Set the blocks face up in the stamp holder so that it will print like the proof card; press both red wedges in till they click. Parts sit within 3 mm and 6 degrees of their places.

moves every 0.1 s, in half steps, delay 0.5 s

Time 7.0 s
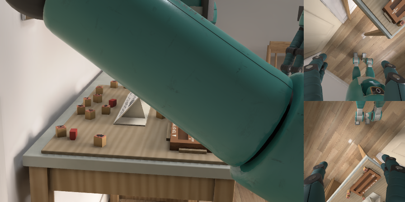C516 R583535447500600500417500444126t500425646i512574647m488574647e655493458 L515533402500600500583500556126t500575645i512426647m488426647e474493343

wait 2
B501498501
B502496503
B502494505
B503492506
B504490508
B505489509
B505487510
B506485512
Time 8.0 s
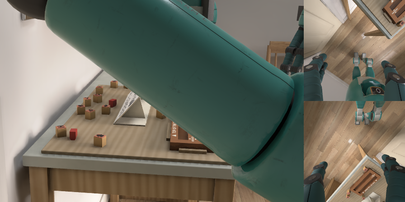C516 R583535448500600500417500443126t500425646i512574647m488574647e655493460 L515533403500600500582500557126t500575645i512426647m488426647e475493343

B507483513
B508481515
B508480516
B509478517
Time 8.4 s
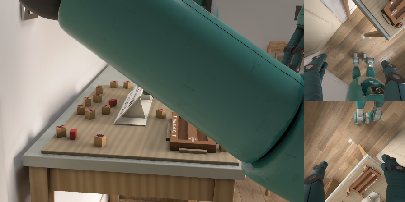C516 R583535452500600500419500441126t500425646i512574647m488574647e655493465 L516533405500600500581500559126t500575645i512426647m488426647e478493344

B510476518
B510475520
B511474521
B512473522
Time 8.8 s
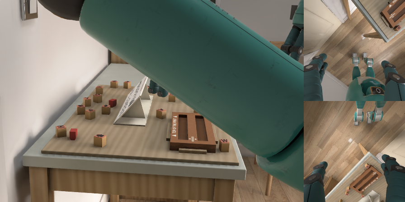C516 R583535458500600500422500438126t500425646i512574647m488574647e654493475 L518533408500600500578500562126t500575645i512426647m488426647e482493346

B513471523
B513469524
B513468525
B514467526
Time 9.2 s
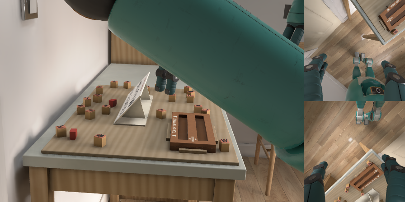C516 R582535466500600500425500433126t500425646i512574647m488574647e652493487 L520533413500600500574500567126t500575645i512426647m488426647e488493348

B514466527
B515465528
B516464529
B516463529
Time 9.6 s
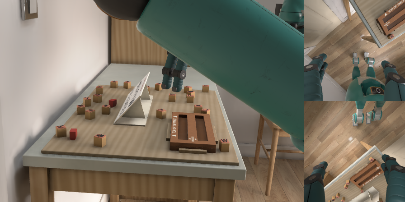C516 R581535475500600500430500429126t500425646i512574647m488574647e649493498 L522533418500600500570500571126t500575645i512426647m488426647e493493351

B516462530
B516462530
B517461531
B517460531
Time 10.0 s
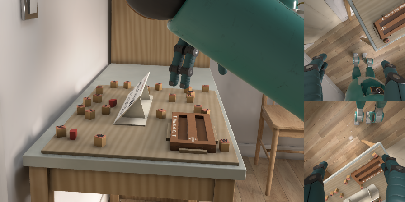C516 R578535488500600500437500423126t500425646i512574647m488574647e643493520 L525533426500600500563500578126t500575645i512426647m488426647e503493357

B517460532
B517460532
B518459532
B518459532
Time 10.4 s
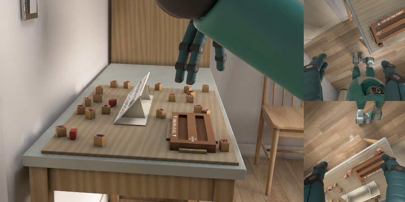C516 R573535500500600500444500417126t500425646i512574647m488574647e636493538 L526533433500600500556500583126t500575645i512426647m488426647e511493363

B518459532
B517459532
B517459532
B517460532
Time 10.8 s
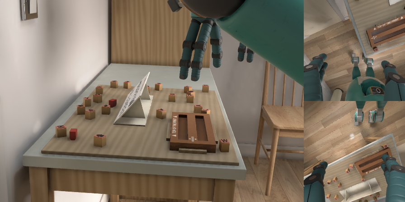C516 R569535511500600500451500413126t500425646i512574647m488574647e629493551 L527533441500600500549500587126t500575645i512426647m488426647e517493368

B518460533
B517460532
B517461531
B517461530
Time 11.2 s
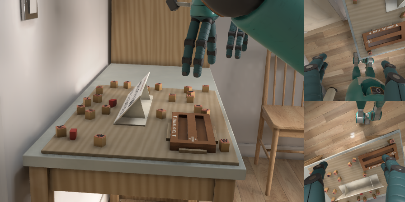C516 R562535524500600500460500409126t500425646i512574647m488574647e618493570 L528533450500600500540500592126t500575645i512426647m488426647e524493376

B517462530
B516462530
B515463529
B515464528
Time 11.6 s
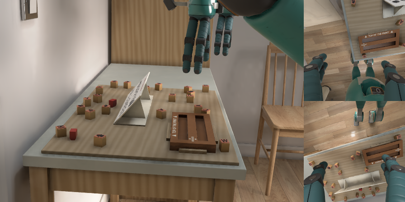C516 R553535536500600500470500405126t500425646i512574647m488574647e602493590 L527533459500600500530500595126t500575645i512426647m488426647e532493387

B515465528
B515466527
B514468526
B513469525
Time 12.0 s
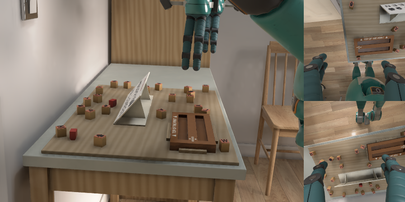C516 R545535546500600500479500402126t500425646i512574647m488574647e589493604 L525533467500600500521500598126t500575645i512426647m488426647e538493396

B513469524
B512471523
B512472522
B511473521
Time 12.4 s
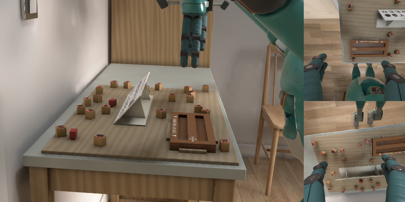C516 R536535554500600500487500401126t500425646i512574647m488574647e575493616 L524533474500600500513500599126t500575645i512426647m488426647e541493404

B511475520
B510476519
B509478517
B508480516
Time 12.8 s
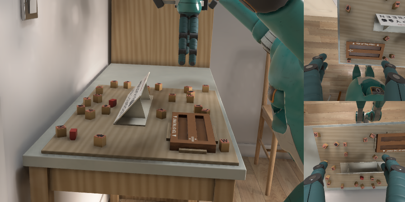C516 R528535561500600499494499400126t500425646i512574647m488574647e563493625 L522533480500600500506500600126t500575645i512426647m488426647e544493411

B507482514
B507483513
B506485512
B506487510
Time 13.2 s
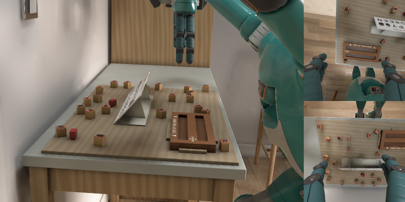C516 R522535566500600500499500400126t500425646i512574647m488574647e553493631 L520533484500600500500500600126t500575645i512426647m488426647e546493417

B505489509
B504490508
B503492506
B502494504
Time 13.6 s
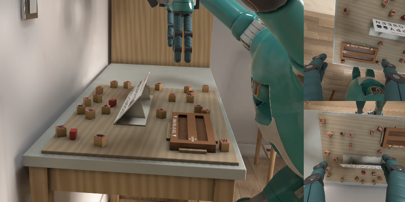C516 R517535569500600499503499400126t500425646i512574647m488574647e546493636 L518533487500600500496500600126t500575645i512426647m488426647e547493421

B501496503
hold
hold
R500500500500498500500t500501500i500499500m500499500 L499500499t500499500i500501500m500501500
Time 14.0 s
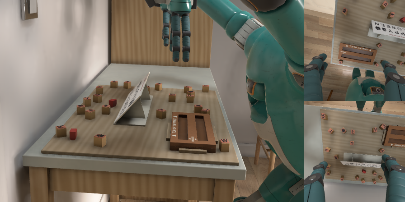C516 R514535571500600499506499400126t500425646i512574647m488574647e541493638 L517533489500600500494500600126t500575645i512426647m488426647e548493424

R493502502500492500500t500509500i500491500m500491500 L490500496500494500500t500491500i500509500m500509500
R485504505500482500500t500512500i500488500m500488500 L477502495500486500500t500488500i500512500m500512500
R465510508500458500500t500511499i500489499m500489499 L447506488500470500500t500489500i500511500m500511500
R445518514500434500500t500508499i500491499m500491499 L419510481500454500500t500492500i500509500m500509500
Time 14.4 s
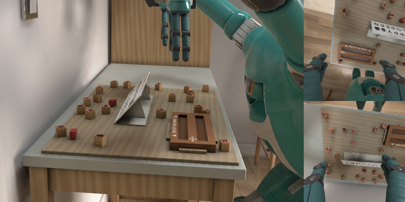C516 R514535571500600499506499400126t500425646i512574647m488574647e540493639 L517533490500600500494500600126t500575645i512426647m488426647e548493425

R433530519500418500500t500506500i500496500m500496500e479526496 L398518474500442500500t500494500i500504500m500504500
R430538519500412500500t500501502i500497501m500497501e479526496 L388526470499434501500i500504500m500504500
R440542517500424500500t500513502i500485501m500485501e480524495 L385534470499432501500t500495502i500508501m500508501
R455538512501444501500t500501500i500499500m500499500 L390540473500436503500t500502500i500502500m500502500
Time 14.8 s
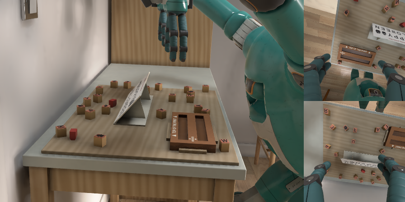C516 R510536572500600499522499403108t500437646i512562647m488562647e539495639 L512533488500600500482500598109t500564646i512438647m488438647e547493425

R475528506501466501500t500503499i500497500m500497500 L407544475500446503500t500495500i500505500m500505500
R490514502499484501500t500496498i500506499m500506499 L429540482500458503500t500478499i500516500m500516500e474514527
R497506500 L457528490499476501500t500497500i500501500m500501500
L482516496499490501500t500507499i500493499m500493499
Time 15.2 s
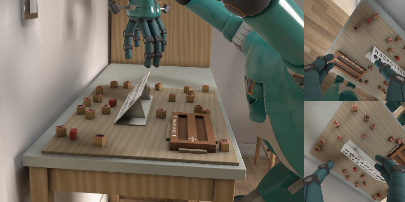C516 R496544576501600500572499431093t500443647i512554647m488554647e534501638 L489538482501600500440500580096t500557646i512444647m488444647e540496431

Rt500499500
hold
hold
hold
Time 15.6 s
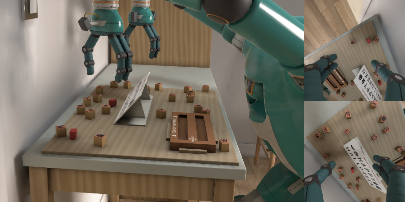C516 R492548577500600500583500444093t500444646i512554647m488554647e533503638 L473547478501600500418501558073t500545647i512455648m488455648e534500437

hold
hold
hold
R499500501t500510500i500491500m500491500 L500502506t500490500i500509500m500509500
R493502504500498500500t500513500i500488500m500488500 L499504513500498500500t500487500i500513500m500513500
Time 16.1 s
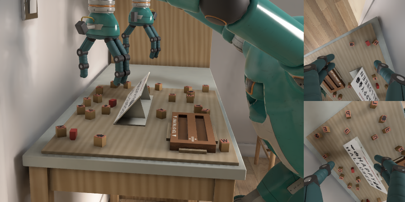C516 R493548577500600500582500443095t500443646i512555646m488555646e533503638 L472548478500600500418500557095t500557646i512445646m488445646e534500437

R482510507500496500500t500511500i500488500m500488500 L496510527500496500500i500513500m500513500
R473516511500494500500t500506500i500488500m500488500 L497516541500496500500i500512500m500512500
R465524514500492500500t500503500i500488500m500488500 L496522551500496500500t500497499i500512500m500512500
R462528514500492500500t500504500i500488500m500488500 L496526557500496500500t500496499i500512500m500512500
R462530514500492500500t500506500i500488500m500488500 L494530558501494501500t500494500i500512500m500512500
R461530515501492501500t500511500i500489500m500489500 L494532558501494501500t500488500i500511500m500511500
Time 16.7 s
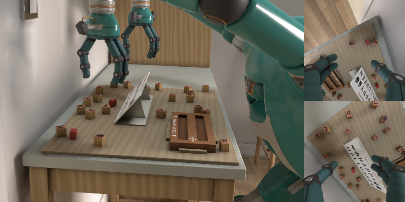C516 R492548577500600500583500444077t500453646i512547646m488547646e533503638 L472548480500600500417500556076t500547646i512454646m488454646e533500438

R462530516501492501500t500512500i500495500m500495500 L496530557500494500500t500488500i500505500m500505500
R461530515500492500500t500512500i500496500m500496500 L496530560500494500500t500488500i500504500m500504500
R462530514499492501500t500504499i500495499m500495499 L496530560500494500500t500496499i500504499m500504499
R462530514499492501500t500516495i500485496m500485496e490512493 L494530558500494500500t500485495i500515496m500515496
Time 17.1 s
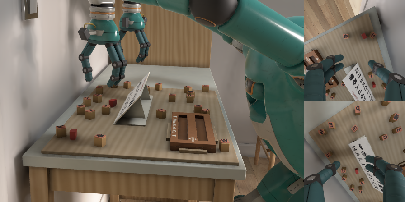C516 R484553580501600500586499449058t500458646i512533647m488533647e531506637 L471553491500600500415500553057t500542645i512468646m488468646e530501444

R464530515500492500500t500505499i500497500m500497500e490508490 L496530557500494500500t500498500i500501500m500501500e487508546
R462530516500492500500t500516495i500491497m500491497 L496530557501494501500t500486497i500508498m500508498
R461530515501492501500t500496502i500507502m500507502 L496530560501496501500t500504503i500493502m500493502
R461530515501492501500 L494532558500494500500t500504502
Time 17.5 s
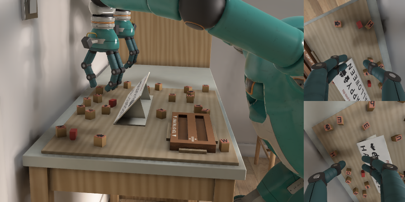C516 R475561584500600500589500455035t500472646i512524646m488524646e528511636 L470561505500600500413500549034t500528645i512476646m488476646e524505454

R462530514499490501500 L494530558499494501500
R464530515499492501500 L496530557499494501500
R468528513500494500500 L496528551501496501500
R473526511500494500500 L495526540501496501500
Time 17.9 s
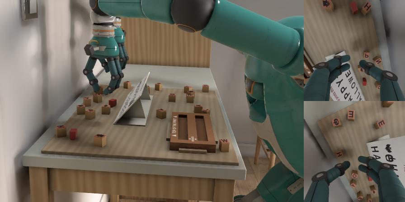C516 R467567587500600500592500460015t500484642i512516644m488516644e525513633 L469567518500600500411500545017t500518643i512483645m488483645e521508465

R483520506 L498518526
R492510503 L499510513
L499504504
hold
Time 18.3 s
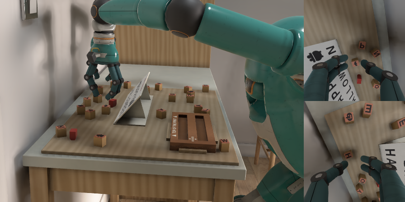C516 R460573590500600500594500465030t500476645i512523646m488523646e522516631 L468573529500600499409500541030t500524645i512477646m488477646e520511474

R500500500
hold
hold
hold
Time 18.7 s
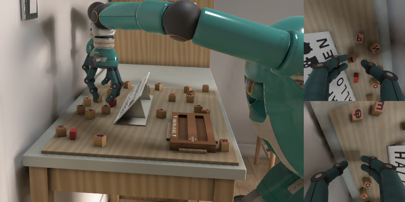C516 R457576591500600500595500468030t500476645i512523647m488523647e521519630 L467576533499600500408500540030t500524645i512477646m488477646e519514479

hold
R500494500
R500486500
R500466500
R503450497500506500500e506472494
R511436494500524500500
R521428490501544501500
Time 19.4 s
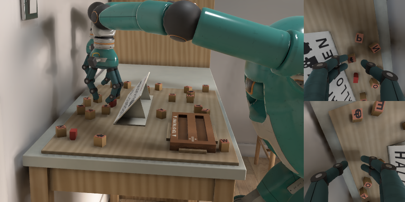C516 R457576591500600500595500467030t500476645i512523647m488523647e521519630 L467576533499600500408499540030t500524645i512477646m488477646e519514479

R532428484501566499500
R541432478500582500500
R541442478500584500500e516466504
R535454481500576500500e517466502
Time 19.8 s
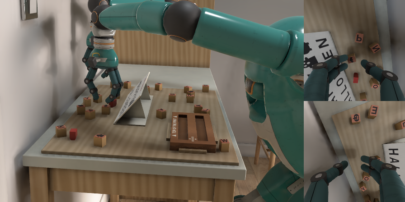C516 R457566591500600500592500460030t500476645i512523647m488523647e522514629 L467576533499600500408499540030t500524645i512477646m488477646e519514479

R524472487500554497500e507482498
R515488493500530497500e503494500
R506496497500514500500 L500500500
hold
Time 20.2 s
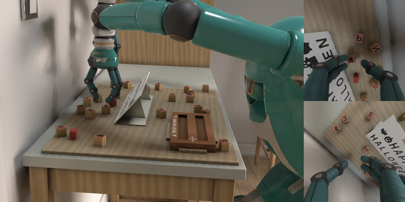C516 R465552587499600500558500419030t500476645i512523647m488523647e525507630 L467576533499600500408499540030t500524645i512477646m488477646e519514479

hold
hold
hold
hold
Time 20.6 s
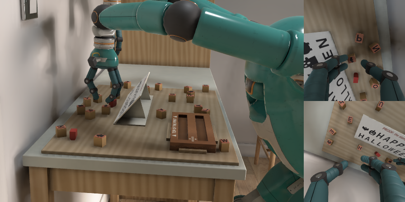C516 R469548585500600500534500406030t500476645i512523647m488523647e526504630 L467576533499600500408499540030t500524645i512477646m488477646e519514479

hold
R500502500500508500500
R501506499500518500500
R503514497500540500500
R504522496500564500500
R507530496500582500500e503500506
R508536494500590500500e506496506
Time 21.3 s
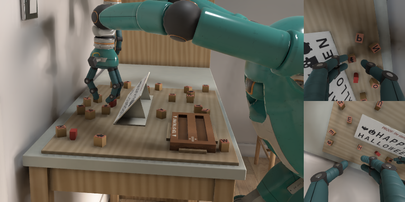C516 R469548585500600500533500406030t500476645i512523647m488523647e526504630 L468576533499600500408499540030t500524645i512477646m488477646e519514479

R508540494500592500500
R508542494499594499500
R508542494499594499500
R508542494500594500500e502502504
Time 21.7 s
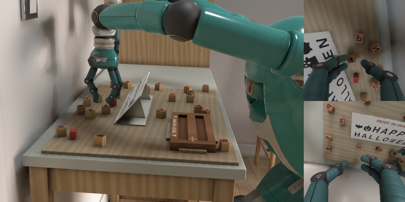C516 R469551584500600500497500400030t500476645i512523647m488523647e527505631 L468576533499600500408499540030t500524645i512477646m488477646e519514479

R508542494500594500500e503498503
R508540494500594500500
R507540496500594500500
R507542496500592500500
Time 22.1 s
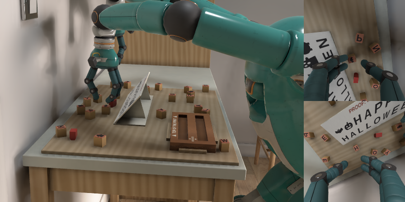C516 R471559583500600500441500419030t500476645i512523647m488523647e527505632 L468576533499600500408499540030t500524645i512477646m488477646e519514479

R507538496500578500500e499502499
R504534496500562500500
R503522497500538500500
R501514499500518500500
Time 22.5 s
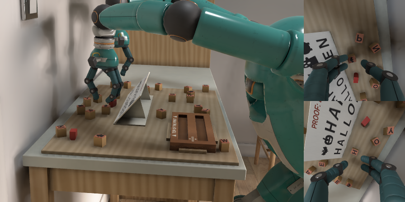C516 R473569581500600500401500484030t500476645i512523647m488523647e527506633 L468576533499600500408499540030t500524645i512477646m488477646e519514479

hold
hold
R500500500500500500500
hold
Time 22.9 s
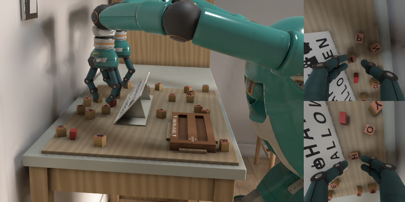C516 R474577581500600500407500536030t500476645i512523647m488523647e526507632 L468576533499600500408499540030t500524645i512477646m488477646e519514479

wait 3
R499504499
R496510499
R497516500
R500518500
R500516500
